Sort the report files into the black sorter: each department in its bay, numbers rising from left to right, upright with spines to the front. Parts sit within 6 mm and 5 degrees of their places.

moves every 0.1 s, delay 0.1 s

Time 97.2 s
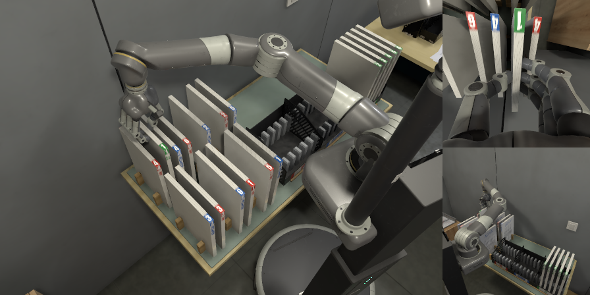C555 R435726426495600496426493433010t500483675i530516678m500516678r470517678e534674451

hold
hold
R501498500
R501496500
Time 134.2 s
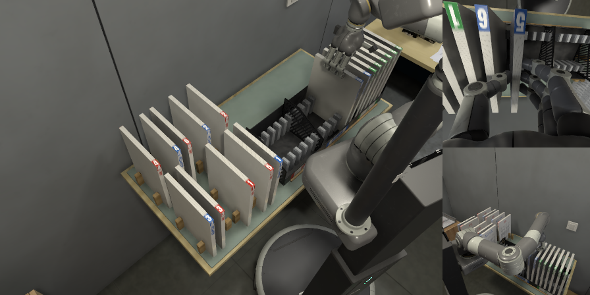C555 R608738506495600496427494432010t500482675i530516677m500515678r470515678e683670440

Rt500497500i500503500m500503500r500503500
Rt500497500i500504500m500504500r500504500
hold
hold
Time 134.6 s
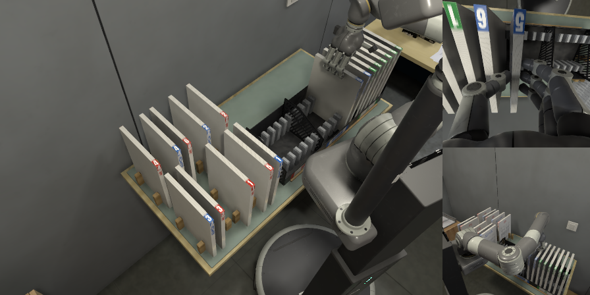C555 R608738506495600497427494432016t500479675i530519678m500518678r470518678e683670440

Rt500497500
R501498501
R501492501
R497486499e498495501
R490480495t500500501i500501500m500501500r500502500e496494503
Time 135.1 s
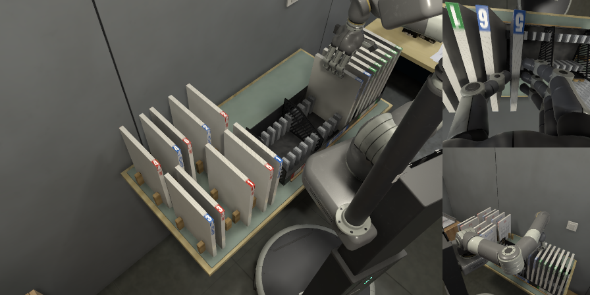C555 R608736506495600496427494432019t500477675i530520678m500520678r470520678e682669440

R478480490e492492507
R465484484e488493513
R453488480m500501500e484495519
R444493476i500501500e479500526
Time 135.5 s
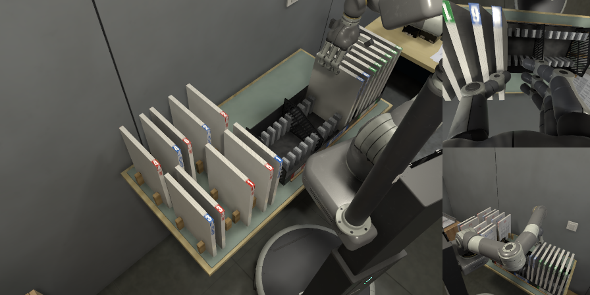C555 R599728502494600496427493432020t500477676i530520678m500520678r470521678e679666443

R441496473m500501500e474503530
R440498473t500499500e470504532
R440500473e465503533
R441501474e461504533
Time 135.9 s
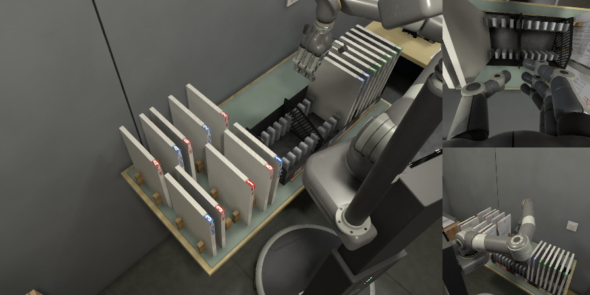C555 R574726491495600496427494432021t500477676i530521678m500521678r470521678e668666456

R440500474e456504532
R440500473e452503530
R440500473e448503528
R440500474e445503525
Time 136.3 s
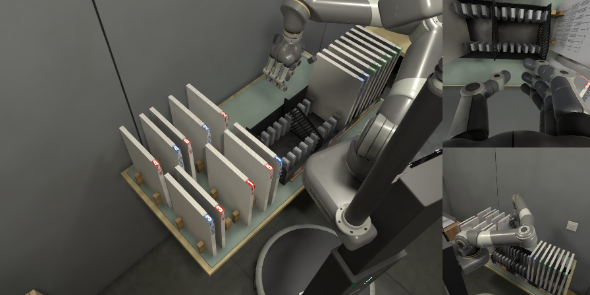C555 R547726479495600496427494432022t500476676i530521678m500521678r470521678e648666469

R440500474e441503521
R440500474500500500500e439503517
R440500474e438501512
R440500474e439500507
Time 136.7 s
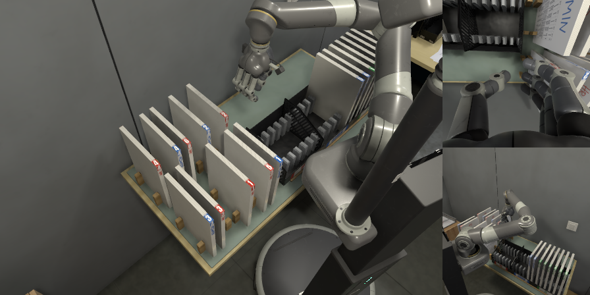C555 R521726467496600496426494432022t500476676i530521678m500521678r470521678e622667479

R440500474e438500502
R440500474e438501497
R440500474e439502493
R440500474e439501488
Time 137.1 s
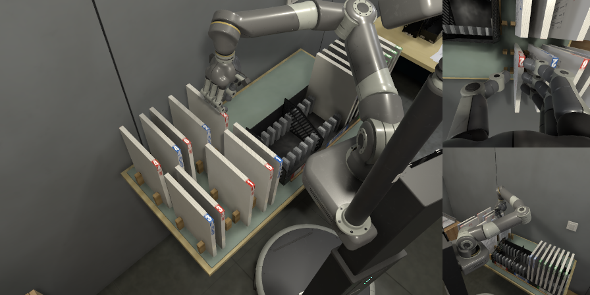C555 R495726455496600496426494432022t500476676i530521678m500521678r470521678e593666480

R440500474e441501484
R440500474e442502479
R441502475e445505476
R443506476e447507473
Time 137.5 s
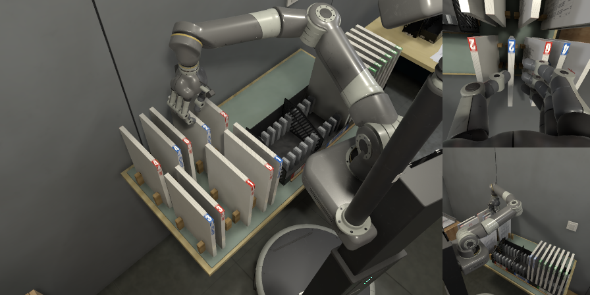C555 R469726443496600496426494432022t500476676i530521678m500521678r470521678e566666472

R451509480e455508474
R463511485
R476510491
R487506496
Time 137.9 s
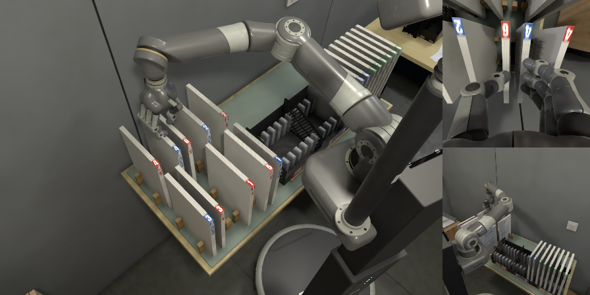C555 R447730433497600496426495432022t500476676i530521678m500521678r470521678e545669460

R494503500
hold
hold
hold
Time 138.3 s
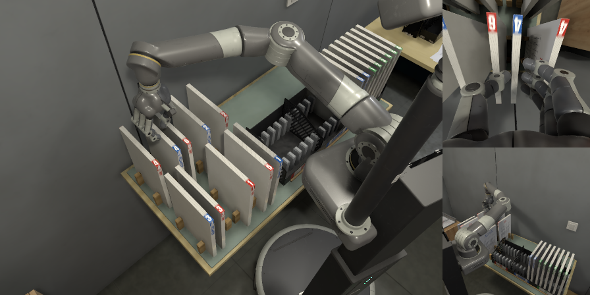C555 R443731432496600496427494432022t500476676i530521678m500521678r470521678e542670458

R499504501
R498508501500501500500
R498511501
R499512500
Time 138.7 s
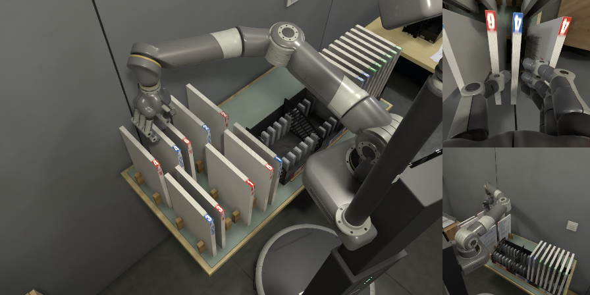C555 R443733432495600496426494433022t500476676i530521678m500521678r470521678e542671458

R500510500
R501507500
R501505500e502507503
hold
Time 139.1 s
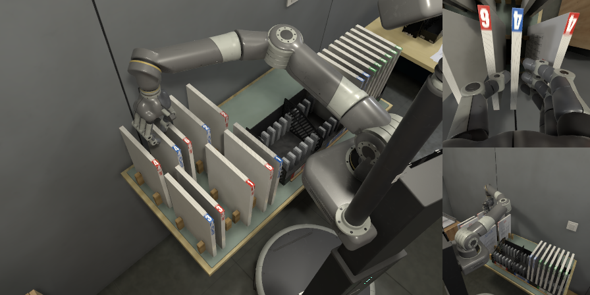C555 R443737432495600496426494433021t500477676i530521678m500521678r470521678e542673458

R500502501
hold
hold
R500502500t500503501i500497501m500496500r500495500
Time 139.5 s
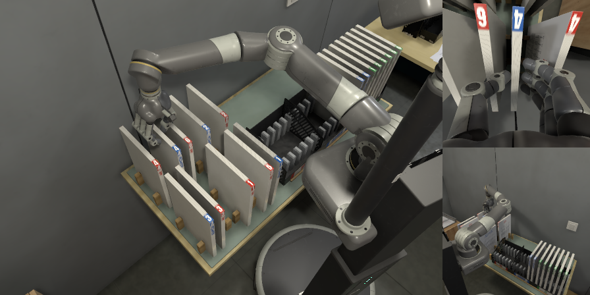C555 R443738432496600496426494433021t500477676i530521678m500521678r470521678e542674459

R501504500t500504500i500496500m500495500
Rt500504500i500495500m500495500r500494500
Rt500499500i500494500m500495500r500494500
Ri500495500m500495500r500499500
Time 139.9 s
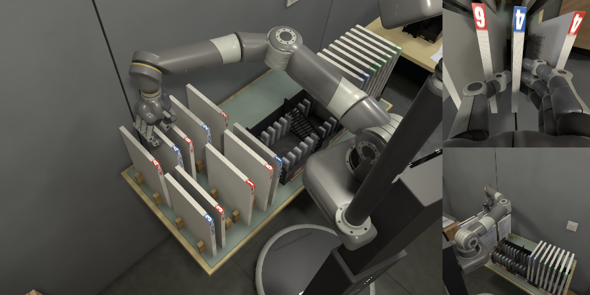C555 R443739432496600496426494433014t500480676i530518678m500517678r470517679e542675459

Rt500499500i500495500m500499500
Rt500505499i500499499m500498499r500497499
Rt500514495i500496497m500495497r500492497
Rt500521491i500491496m500490496r500488495
R500499500t500522490i500489495m500489495r500488495
R500494500i500489496m500489496r500488495
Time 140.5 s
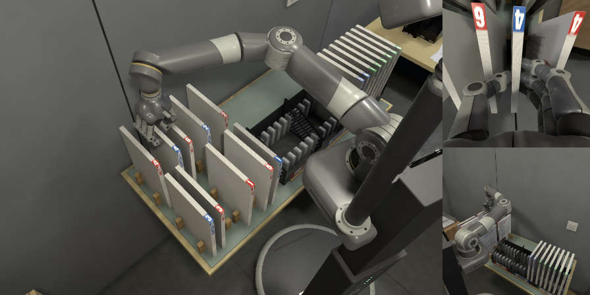C555 R443739432495600496426494433011t500481675i530515678m500515678r470515678e542675459

R500488500t500520491
R500478500499500501500
R501470499
R501472500e502487497
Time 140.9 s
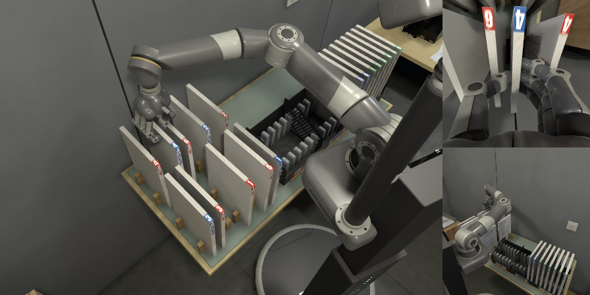C555 R443733432495600495426493433010t500481675i530515678m500515678r470515678e542672458

R500480500
R500490500
R500495500
hold
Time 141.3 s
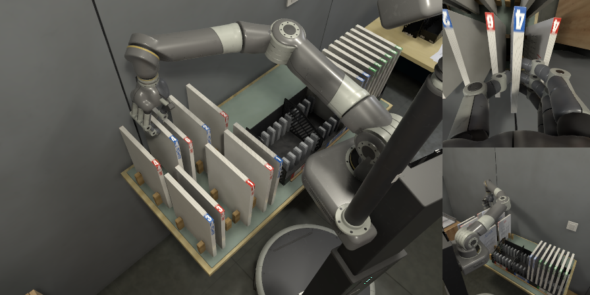C555 R443726433495600495426493433010t500481675i530515678m500515678r470515678e542667457

hold
hold
hold
hold
R501486500
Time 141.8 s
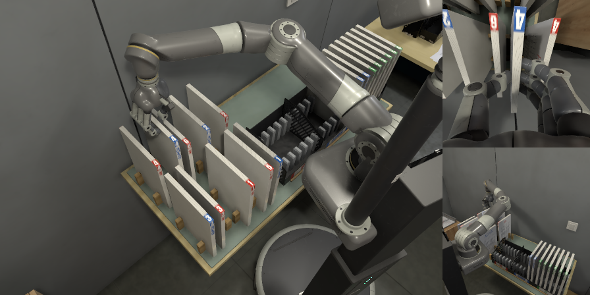C555 R443726432495600495426493433010t500481675i530515678m500515678r470515678e542667457

R501471500499500501500
R501457499e501479492
R501449500e499475487
R500442500e498469481
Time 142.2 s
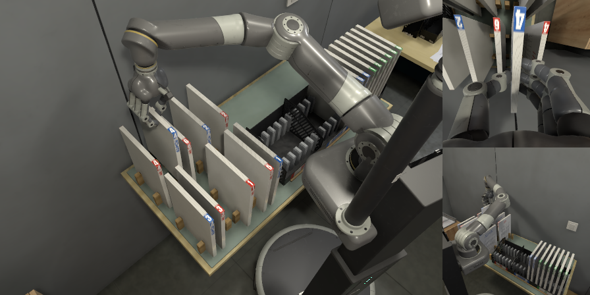C555 R443712432494600494426491433010t500481675i530515678m500515678r470515678e543662455

R500437500e497466476
R501434499e495465471
R502434499e493466466
R502437500e492470462
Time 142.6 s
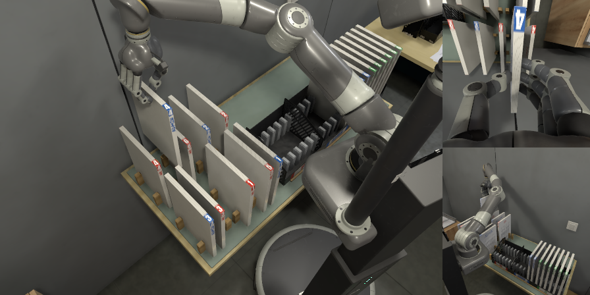C555 R443685432494600494426491433010t500481675i530515678m500515678r470514678e542647445

R504440501e490474460
R510447504e495478467
R518455507e503481478
R530468513e523478501
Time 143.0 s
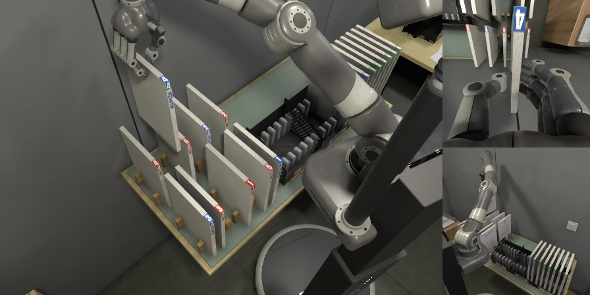C555 R446660433493600494426491433010t500481675i530515678m500515678r470514678e539636430

R539481517e541477520
R545492520e550477527
R546499519e554476522
R545502517e555475512
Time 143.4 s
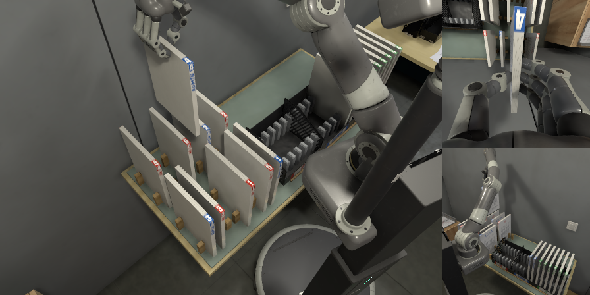C555 R463653441493600495426491433010t500481675i530515678m500515678r470515678e554626436

R546503517e555474501
R549504519e554472491
R551505521e552471481
R552506522e547471470
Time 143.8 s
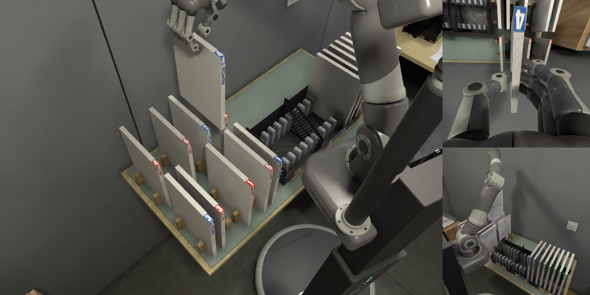C555 R483655449493600495426492433010t500481675i530515678m500515678r470514678e579614438

R552507521e540472458
R553508521e530475448
R554510521e518478442
R556514522e508484444
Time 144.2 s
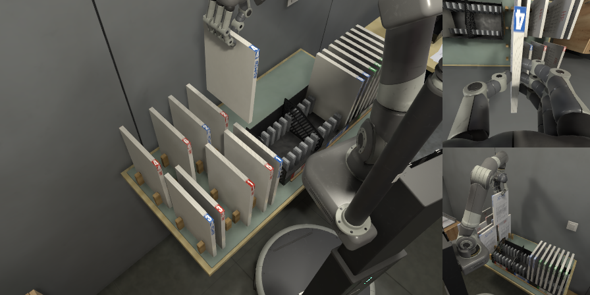C555 R506659459493600495426491433010t500481675i530515678m500515678r470514678e597602420

R557517523e503490453
R558519524
R558520524
R557521523
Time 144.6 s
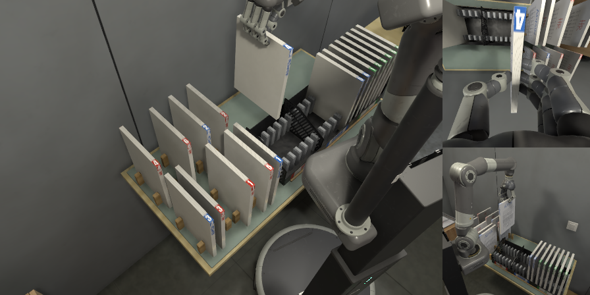C555 R531668469493600494426491433010t500481675i530515678m500515678r470514678e599597398

R557521523
R557521523
R557521524
R557521524
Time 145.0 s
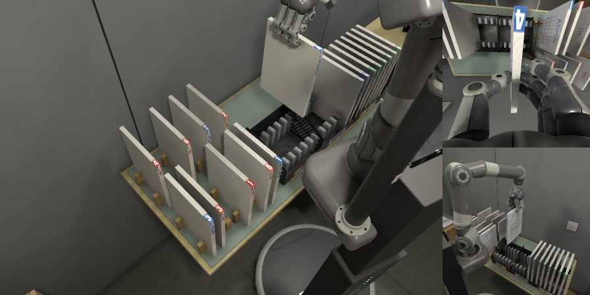C555 R556678479493600494426491433010t500481675i530515678m500515678r470514678e599596393

R557521523
R557521523
R556522523
R553524522
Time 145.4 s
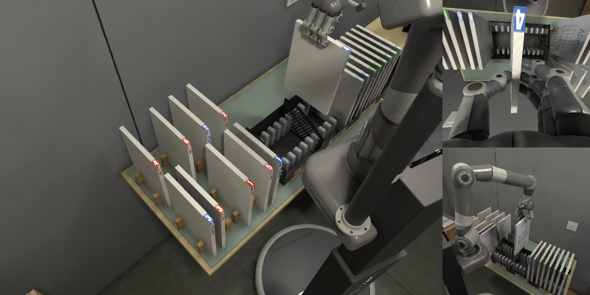C555 R581687490493600494426491433010t500481675i530515678m500515678r470514678e604597398

R548527520e521504521
R538529515e523505520
R529529511
R517526507
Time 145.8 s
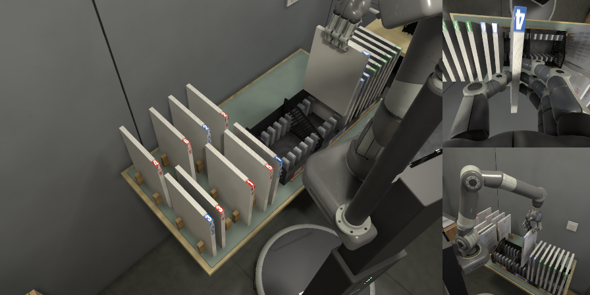C555 R601700498493600494426491433010t500481675i530515678m500515678r470515678e613598408

R507520504
R502512501
R500506500
hold
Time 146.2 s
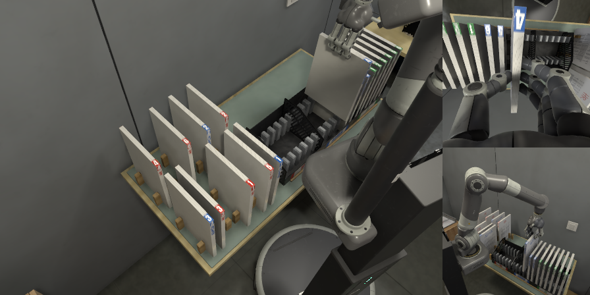C555 R604708500494600494426491433010t500481675i530515678m500515678r470514678e617600413

hold
hold
hold
R499503501500499500500
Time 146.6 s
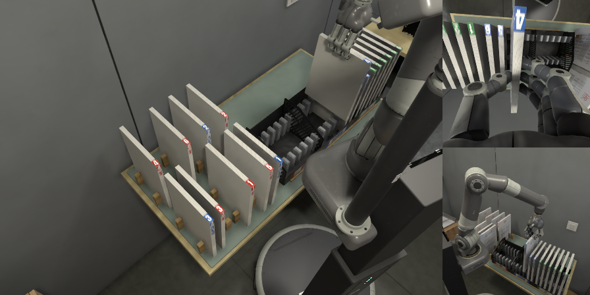C555 R604709500494600494426492433010t500481675i530515678m500515678r470514678e617600413

R498508502
R497510504
R496511505
R496510504500499500500
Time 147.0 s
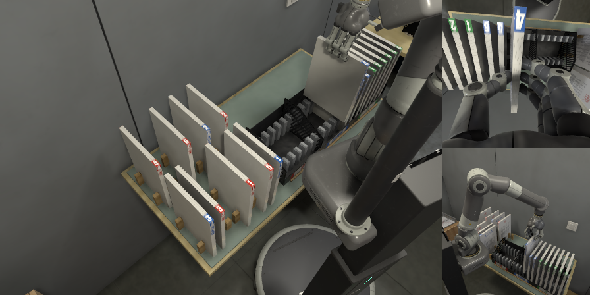C555 R603713501494600494427492432010t500481675i530515678m500515678r470514678e618601416

R497509502
R499505500
hold
hold
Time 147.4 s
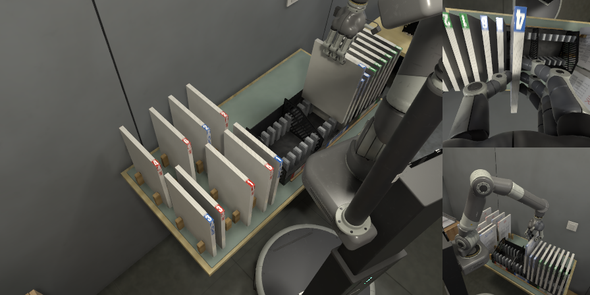C555 R602716502494600494427491432010t500481675i530515678m500515678r470514678e620602419

hold
R499507501501500500500
R499516500501501501500
R499525500
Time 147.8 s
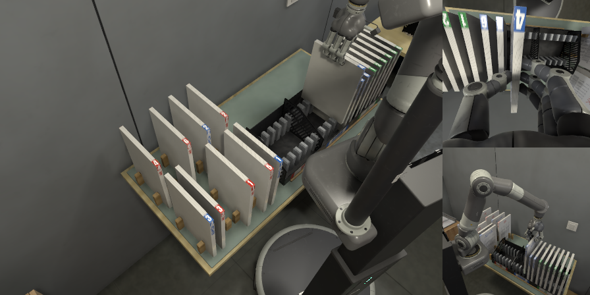C555 R602719502494600495427492432010t500481675i530515678m500515678r470515678e620602419

R500531500
R498532498501500499500
R496530496501500498500
R496522496501500498500
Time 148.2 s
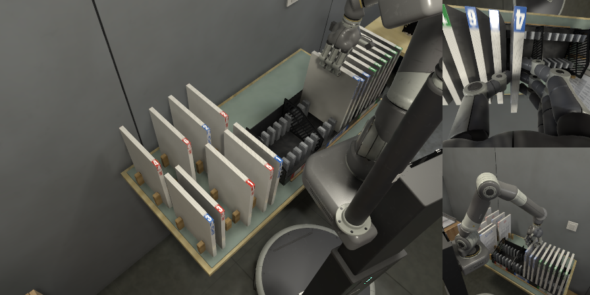C555 R602732501494600495427492432010t500481675i530515678m500515678r470515678e623606425

R498514498
R500507499
R500504499
hold
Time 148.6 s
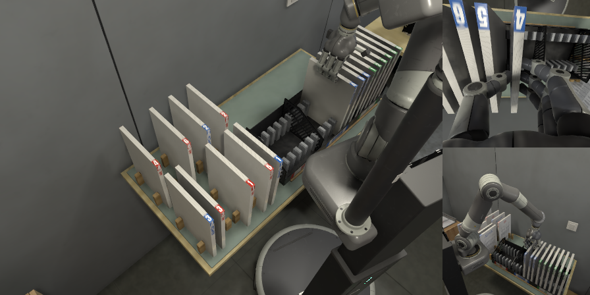C555 R601738501496600496427494432010t500481675i530515678m500515678r470515678e623607429

hold
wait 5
R499503499t500511496i500494498m500494498r500493498
Rt500501500i500499500m500499500r500499500
Rt500499500i500501500m500501500r500501500
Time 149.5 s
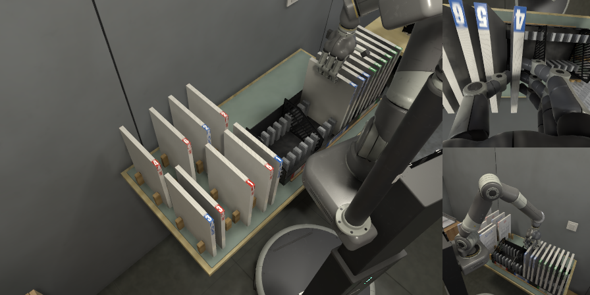C555 R601738501496600496426495432010t500481675i530515678m500515678r470515678e623607429

Rt500497500i500503500m500503500r500503500
Rt500497500i500504500m500504500r500504500
Rt500497500
Rt500497500
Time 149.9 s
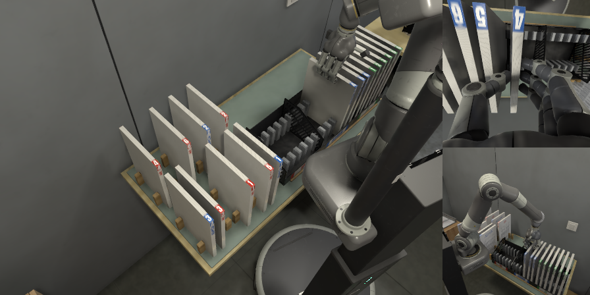C555 R600738501496600497426495432015t500479675i530518678m500518678r470518678e623607428

Rt500497500
R501500500t500497500
R501493500t500496501
R499486498
R493481493i500501500m500501500r500501500
